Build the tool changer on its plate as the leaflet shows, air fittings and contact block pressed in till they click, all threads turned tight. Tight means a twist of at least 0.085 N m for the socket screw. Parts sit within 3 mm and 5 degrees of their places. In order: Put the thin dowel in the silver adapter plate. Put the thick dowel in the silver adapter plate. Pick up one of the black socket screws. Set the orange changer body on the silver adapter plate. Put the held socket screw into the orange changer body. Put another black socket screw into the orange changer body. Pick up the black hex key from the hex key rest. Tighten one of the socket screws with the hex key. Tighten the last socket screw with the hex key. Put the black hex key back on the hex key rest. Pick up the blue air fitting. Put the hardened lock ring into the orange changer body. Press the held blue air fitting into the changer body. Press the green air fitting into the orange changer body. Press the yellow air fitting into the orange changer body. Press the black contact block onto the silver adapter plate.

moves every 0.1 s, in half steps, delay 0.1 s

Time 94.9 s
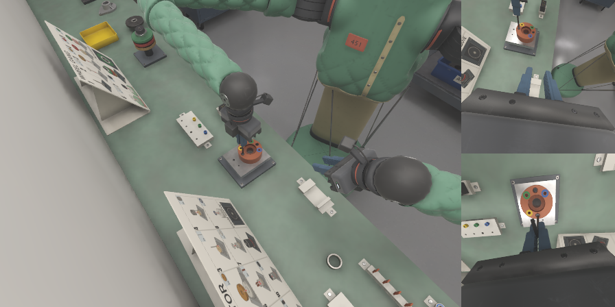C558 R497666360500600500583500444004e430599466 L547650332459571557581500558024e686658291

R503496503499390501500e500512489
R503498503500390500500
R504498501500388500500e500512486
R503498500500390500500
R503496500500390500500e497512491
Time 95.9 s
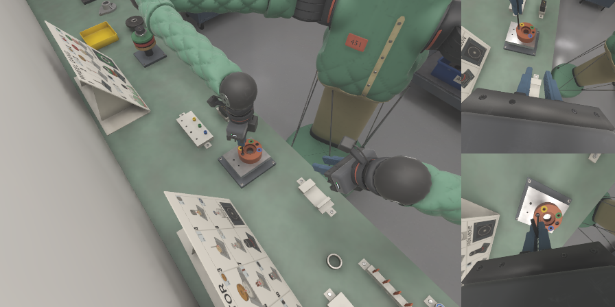C558 R497666361500600500520500598004e429603466 L547650332459571557581500558024e686658291

R501498501500388500500
R501496501499388501500e499510493
R501496501499386501500
R501496501500390500500e500510489
R504498501500390500500
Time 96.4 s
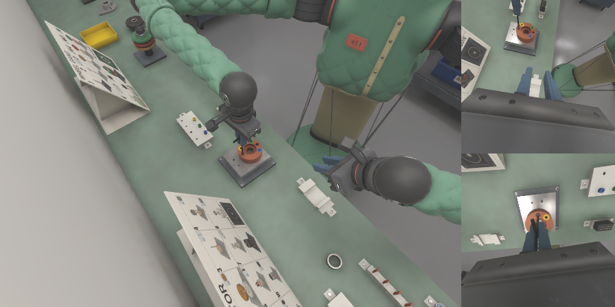C558 R497666360500600499425500566004e428606467 L547650332459571557581500558024e686658291

R503498500500390500500e500510489
R501498501500388500500
R501496501500392500500e502510487
R501496501499424501500
hold
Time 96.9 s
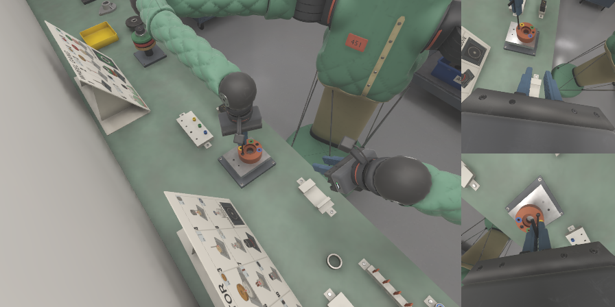C558 R497666360501600500407501463004e428608467 L547650332459571557581500558024e686658291

R504498501500494500500
hold
hold
R501502501501502501500
R500506500
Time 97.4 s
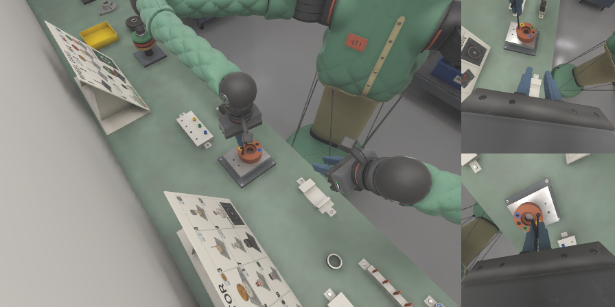C558 R497666361501600500410500457004e428609466 L547650332459571557581500558024e686658291

R501512501
R501512501499508501500
R503506500499546501500
R501498501500582500500e503496489
R501498501500580500500
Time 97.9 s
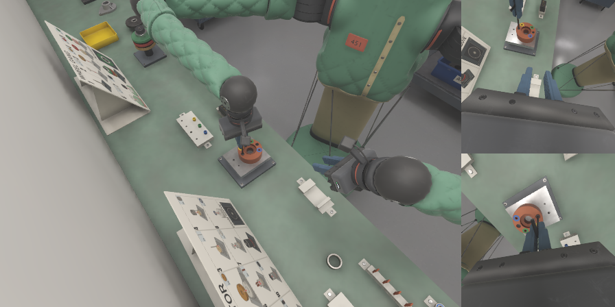C558 R497669361500600500404500471004e428610466 L547650332459571557581500558024e686658291

R501498501500556500500
R503498500500540503500
R503498500499536501500
R501498501500536500500e502500490
R501498501500538500500
